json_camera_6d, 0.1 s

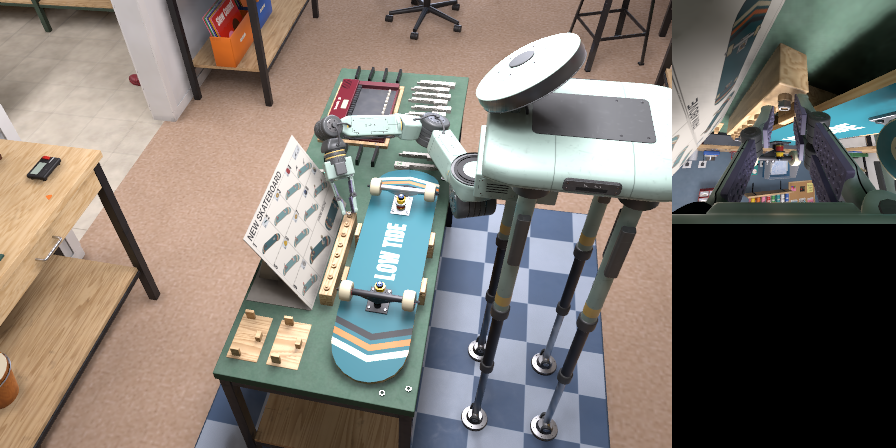R 36 -49 1794, 24 97 3, 96 -24 15, 21. Base. Camera 1346, -7 -69 -72
{"arm": {"position": [0.036, -0.049, 1.794], "rotation": [-0.152, 0.009, 0.988, 0.958, -0.244, 0.150], "gripper": 0.021}, "base": [0.000, 0.000, 0.000]}

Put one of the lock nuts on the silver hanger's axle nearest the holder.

{"arm": {"position": [0.037, -0.047, 1.793], "rotation": [-0.146, -0.004, 0.989, 0.957, -0.253, 0.140], "gripper": 0.000}, "base": [0.000, 0.000, 0.000]}
